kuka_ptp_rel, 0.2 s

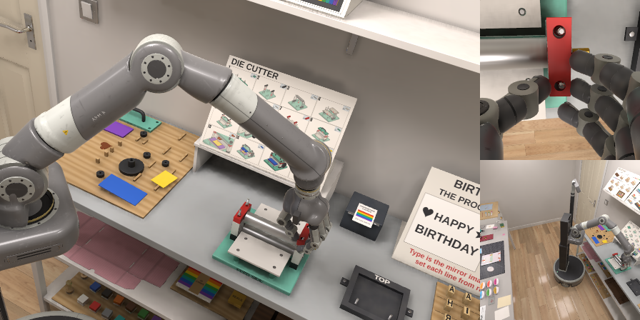R joints 9 43 -20 82 7 57 5, 696 -250 137, 18 -2 -98, 53 -84 12, 17, tips 0 -21 175, 30 17 178, 0 19 179, -30 9 176. Torso joints 793. Camera 45 -854 1011, 45 66 -60, 88 -46 15

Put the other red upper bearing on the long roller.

PTP_REL {A1 0.03, A2 0.29, A3 0.12, A4 0.18, A5 0.30, A6 -0.59, A7 0.09}
GRIP(1.8)
